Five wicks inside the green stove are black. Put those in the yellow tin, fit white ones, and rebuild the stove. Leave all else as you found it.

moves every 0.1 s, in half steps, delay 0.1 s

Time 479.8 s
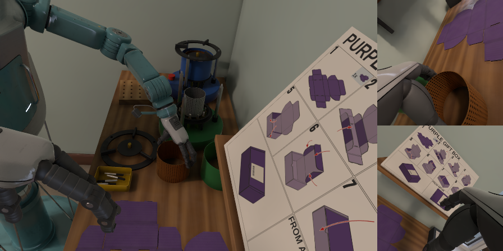C539 R471567292529596496595471488096t515488623i521606624m504606625e375565273 L504658406500600500426500567096t515523617i521387620m504388622e445601482

Lt500496502m500502501
Lt500497500i500503501
Lt500489503i500509503m500505500
Lt500482505i500514505m500509501
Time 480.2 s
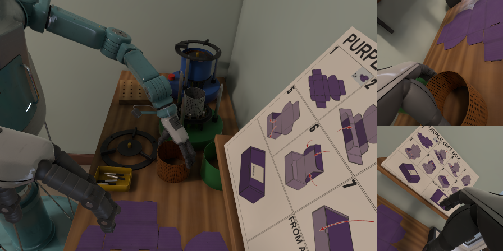C539 R471567292529596496595471488096t515488623i521606624m504606625e375565273 L504658406500600500426500567096t515519619i521386619m504390624e445601482

L500492500t500480505i500512504m500510501
L500478500t500480505i499512504m500512502
L502452499t500480504
L500424500500498500500
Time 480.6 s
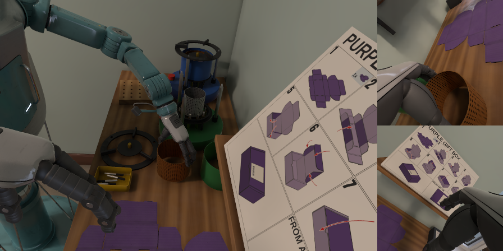C539 R471567292529596496595471488096t515488623i521606624m504606625e375565273 L504655406500600500426500567096t516516620i521389620m504391624e445601482

L501402502500496500500i499513504m501513502
L502392504500494500500
L502390508500494500500t498483503i499515504m501514502e514444511
L504390514500492500500e512440512
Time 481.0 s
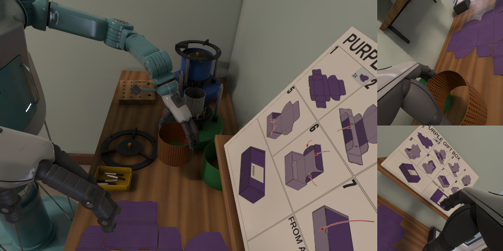C539 R471567292529596496595471488096t515488623i521606624m504606625e375565273 L504635407501600500424501565096t516515621i521388620m504390624e447593484

L506390522501490502500
L507390525501490502500
L507392530500490500500
L510396535500490500500t497483503
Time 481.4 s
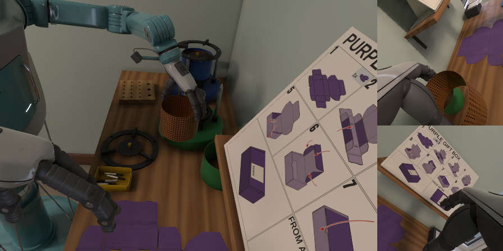C539 R471567292529596496595471488096t515488623i521606624m504606625e375566273 L505612411500600500419500559096t516515621i521388620m504390624e449581487

L513404547500490500500
L519414564500490500500
L522436580500490500500e489464534
L527462596501490502500e482478546
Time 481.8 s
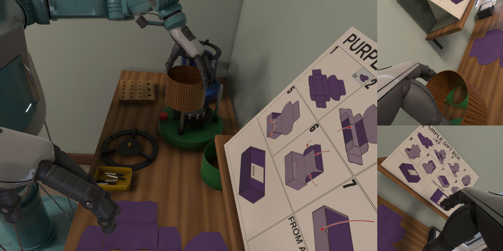C539 R471567292529596497595471488096t515488623i521606624m504606625e375566273 L508592423500600500415500553096t515515621i521388620m504390624e449571490

L528488604500490500500e481496549
L529508606500490500500e474508554
L527520602502492499500
L526524598502492499500t497484503i500515505m501515502
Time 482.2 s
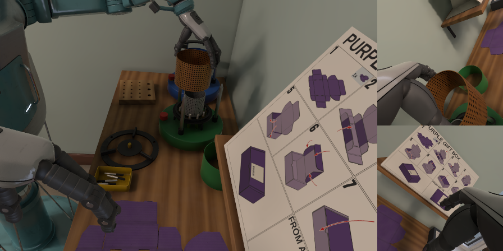C539 R471567292529596497595471488096t515488623i521606624m504606625e375566273 L513590441500600500412500548096t515515621i521388620m504390624e444569501

L522522580500494500500
L514516555
L507508530
L503502512502498499500
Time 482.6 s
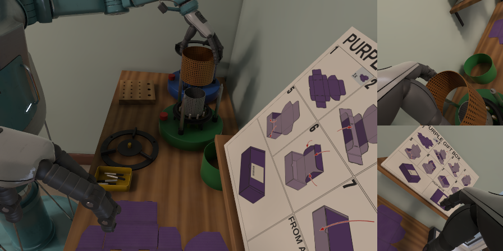C539 R471567292529596496595471488096t515488623i521606624m504606625e375566273 L518595459500600500410500544096t514515621i522388620m504390624e441572507

hold
hold
hold
L500514500t499485503i498515504
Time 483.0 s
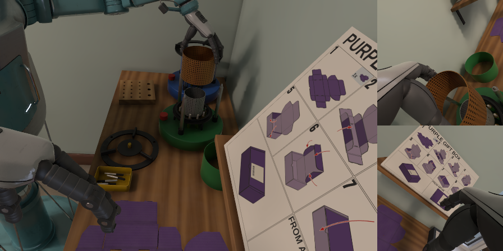C539 R471567292529596496595471488096t515488623i521606624m504606625e375566273 L518595460500600500410500543096t514515621i522388620m504390624e440572508

L500532500
L500562500499500503500
L502586499
L503602501496500502500
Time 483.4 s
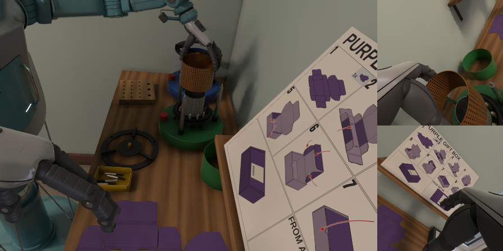C539 R471567292529596496595471488096t515488623i521606624m504606625e375566273 L518604460499600500410499543096t515515621i522389620m504390624e440575509

L503606501e489540510
L500594500
L499576498
L500552500
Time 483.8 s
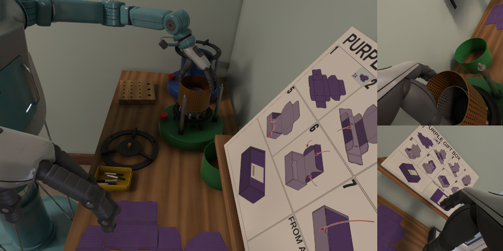C539 R471567292529596496595471488096t515488623i521606624m504606625e376566273 L519625460499600499410499543096t515515621i522389620m504390624e438584510

L500534500
L500522500
L500518500
L500510500t500485503i498515504m501515502
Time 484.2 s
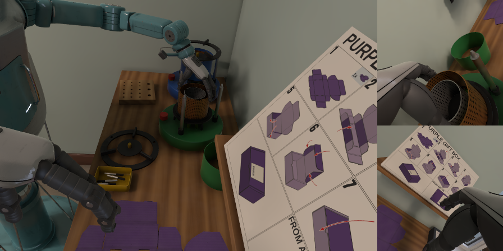C539 R471567292529596496595471488096t515488623i521606624m504606625e376566273 L519632460499600498410500543096t515515621i522389620m504390624e437588510

L498506501501500502500
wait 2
Lt499493502i499507503m501508502
Lt499500500i500500501m500500501
Lt500501499i500499499m500499499
Lt500501499i500500499m500499499
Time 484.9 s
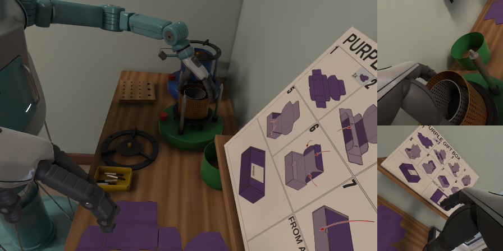C539 R470567292529596496595471488096t515488623i521606624m504606625e376566273 L519632460499600498410500543096t516516620i521387620m504389624e437588510

L500506500t500502498i500499498m500498498
Lt499503498i500498498m500498498
Lt504509495i500490493m500489492
Lt500511494i500488492m500488491
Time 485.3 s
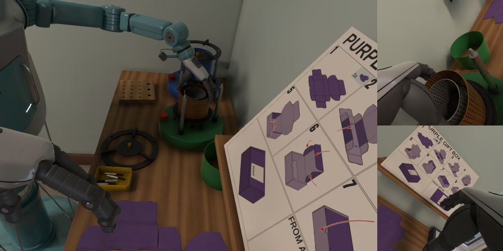C539 R471567292529596496595471488096t515488623i521606624m504606625e376566273 L519633460498600499410499543096t516519618i522385618m504387622e437588510

Lt497508495i500492495
Lt497505497i500499499
Lm500499499
hold
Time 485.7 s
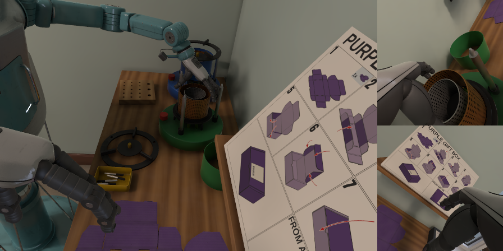C539 R471567292529596496595471488096t515488623i521606624m504606625e376566273 L519633460498600499410499543096t515530613i522376612m504375613e437588510

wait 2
L500492500
L500476500
L496454495
L488432488498498496500
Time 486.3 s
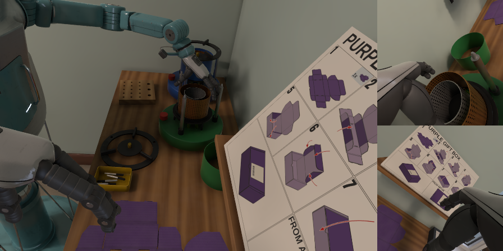C539 R471567292529596496595471488096t515488623i521606624m504606625e376566273 L519630460498600499410499543096t515531612i522377612m504375613e437587510

L472430469497494493500
L457448445496492491500
L451470422495490489500e500494500
L458488405496490486500e512502483
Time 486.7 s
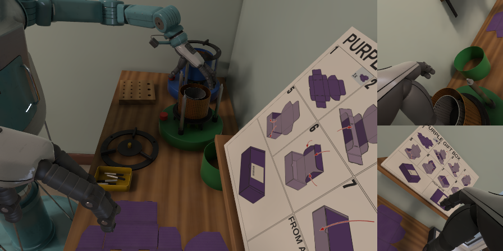C539 R471567292529596496595471488096t515488623i521606624m504606625e376566273 L512617451504600496408505539096t515531612i522377612m504375613e436584512

L477506398496490486500
L502524400495488485500
L522542408495488485500
L534558420495490485500
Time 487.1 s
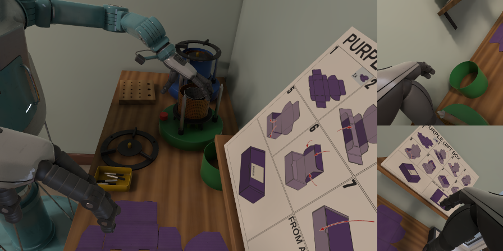C539 R471567292529596496595471488096t515488623i521606624m504606625e376566273 L509620430515599494406516531096t515531612i522377612m504375613e441587505

L540572435496490486500
L545580449497490488500
L538572463498492490500
L527552477498496492500e502522466
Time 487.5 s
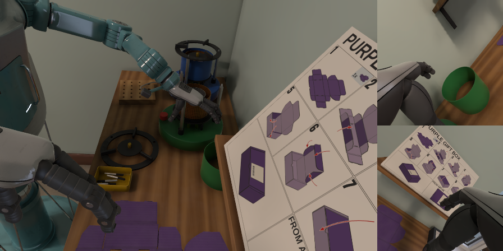C539 R471567292529596496595471488096t515488623i521606624m504606625e376566273 L517632418524597493406525524096t515531612i522377612m504375613e445596490

L515530489
L507512497
hold
hold
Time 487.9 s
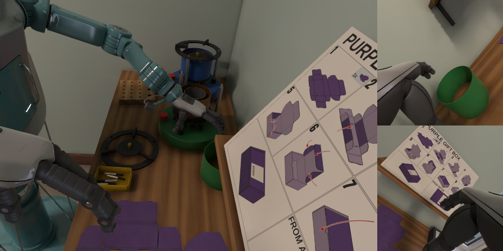C539 R471567292529596496595471488096t515488623i521606624m504606625e376566273 L521640415527596493407528522096t515531612i522377612m504375613e445599485

hold
Lt500499500i500500501
Lt500496503i500504505m501503502
Lt503490506i501511509m501509506
Lt503486509i502515510m502514510
Lt502486508i502514508m502515510
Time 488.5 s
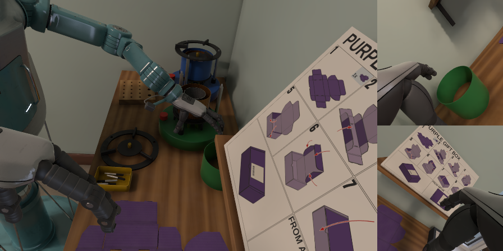C539 R471567292529596496595471488096t515488623i521606624m504606625e376566273 L521640415527596493407528522096t516525617i522383618m505381617e445599485

hold
Lt498495502
hold
hold
L501502497t499494502i500506501m500506500
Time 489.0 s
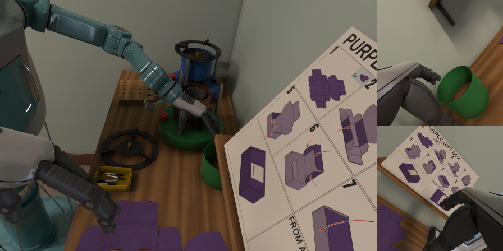C539 R471567292529596496595471488096t515488623i521606624m504606625e376566273 L521640415527596493407528522096t516513623i524395625m506394626e445599485

L505506496t499489502i500511501m500511500
L511514490t499489501i500511500m500511500
L516522486501500497500t500488500m500511500
L518530481t500490500i500507499m500511500
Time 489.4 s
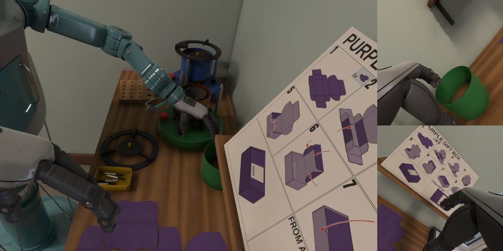C539 R471567292529596496595471488096t515488623i521606624m504606625e376566273 L522641414527596493407528522083t515503625i523407626m506403626e445600484

L519536480499498498500t500489500i500511500m500511500
L517538485499498498500t500489500i500512500m500512500
L513538490t500490500i500512500m500512500
L507532492t500490500i500512500m500512500
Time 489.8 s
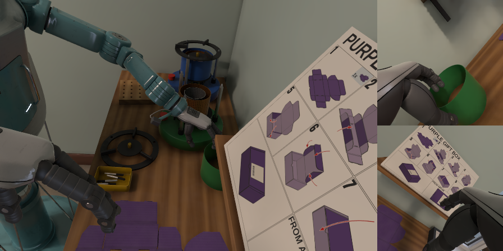C539 R471567292529596496595471488096t515488623i521606624m504606625e376566273 L526648410528596493407529522058t515490625i523418626m506417626e445603477

L505526496t500491500i500512500m500513500
L503520497t500491500i500512500m500513500
L502518499t500490500i500511500m500511500
L500514500t500489500i500506500
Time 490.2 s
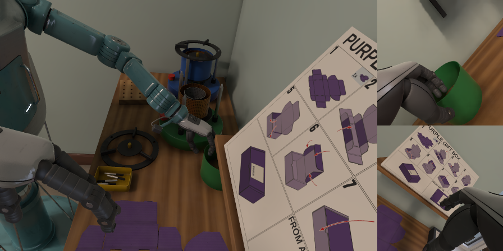C539 R471567292529596496595471488096t515488623i521606624m504606625e376566273 L527655409529596493407530522028t515478625i524434626m506435626e444605474

L500512500t500495499i500503499m500504499
Lt502479493i498512496m499511495
Lt500496500i500501500m500500499
Lt501488497i499505499m500505498
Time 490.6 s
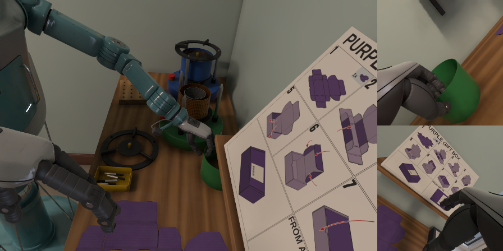C539 R471567292529596496595471488096t515488623i521606624m504606625e376566273 L528657409529596493407530522010t516467623i523441624m506442624e444606473

Lt502480491i499509496m500510495
L500500500t499505502i501497501m500497502
Lt499509503i501494502m500494503
Lt501490496i499504498m499505498
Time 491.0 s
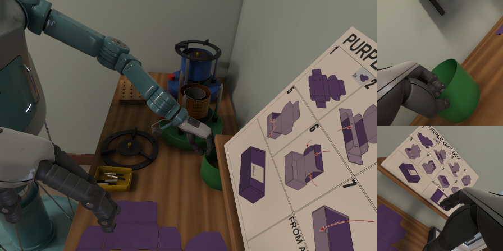C539 R471567292529596496595471488096t515488623i521606624m504606625e376566273 L528657409529596493407530522003t516461623i523443624m507443624e444606473

Lt504466483i497518493m499518491
Lt507454469i496525487m498525485
Lt507460473i496522489m497521487
L500498500499500498500t507460473i496522489m495522487
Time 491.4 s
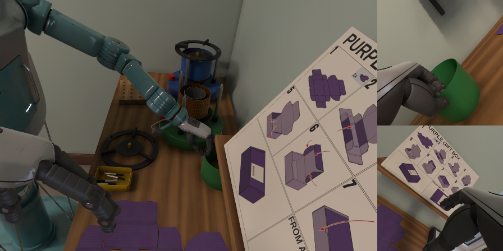C539 R471567292529596496595471488096t515488623i521606624m504606625e376566273 L527657409529596493407530522000t516457622i523445624m508445624e444606473

L498496501500500496500t507461473i496523488
L498492501498500490500
L498488501497500484500m497522486
L496480502495500480500
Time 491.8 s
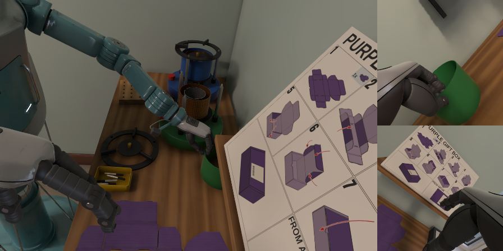C539 R471567292529596496595471488096t515488623i521606624m504606625e376566273 L527656409533594492409534522000t516457622i523445624m507445624e443607474

L496468502494500477500e491510524
L496444502495500480500e498494525
L497416503497500488500e508474527
L495396509t507462474m497523484e514460531
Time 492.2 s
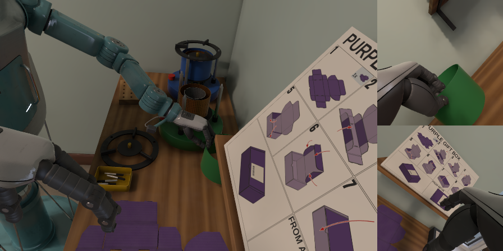C539 R471567292529596497595471488096t515488623i521606624m504606625e375566273 L527647409546588489414547520000t516456621i523444625m507445625e442609479

L491392518500498500500e513456534
L485396529e510456540
L482400537502496499500e505456544
L478404543e501456546
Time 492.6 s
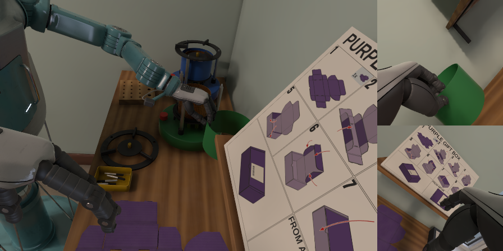C539 R471567292529596497595471488096t515488623i521606624m504606625e375565273 L525624414547588490414548519000t516456621i523444625m507445625e444600486

L476404544500498500500e499456547
L475404547500496500500e495456546
L473408552e492456545
L470414560500496500500e484458551
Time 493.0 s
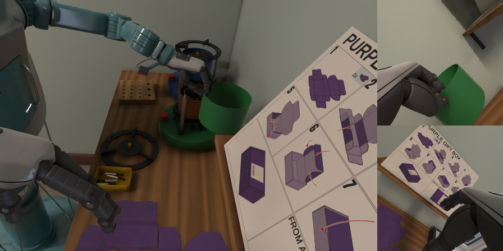C539 R471567292529596497595471488096t515488623i521606624m504606625e375566273 L520604423547588491414548517000t516456621i523444625m507445625e444591496

L466426569e476464557
L461440578500498500500e465470567
L456458586500496500500t506463475i495525486m497524484e455476574
L453476590
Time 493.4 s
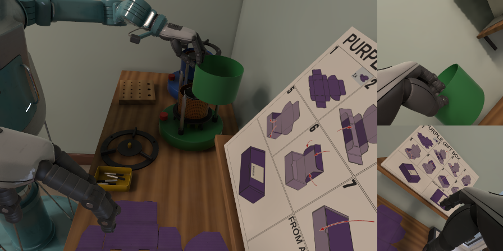C539 R471567292529596497595471488096t515488623i521606624m504606625e375565273 L512590439547588492413548515000t516456621i523444625m507445625e439583508

L453494590
L459506583500498500500
L466510569
L474510549
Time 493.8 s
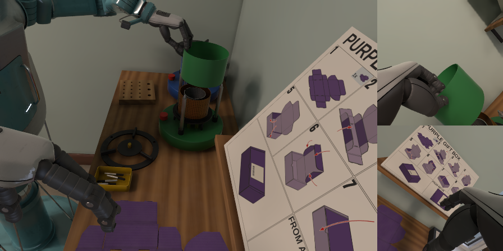C539 R471567292529596497595471488096t515488623i521606624m504606625e376566273 L503589457547588493413548514000t516456621i523444625m507445625e426580524

L484506532
L492504517
hold
hold
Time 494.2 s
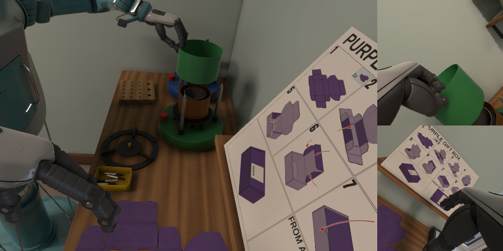C539 R471567292529596497595471488096t515488623i521606624m504606625e375566273 L500591463547588493413547514000t516456621i523444625m507445625e418579530

L500498500499498498500
hold
hold
L497506497500500496500
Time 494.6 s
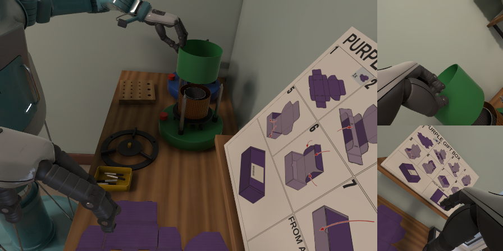C539 R471567292529596496595471488096t515488623i521606624m504606625e376566273 L500591463547588493413548513000t516456621i523444625m507445625e418579530

L494514496501500493500
L489528496501500488500t506464476m497524483
L488540497502500486500
L489566496501500488500
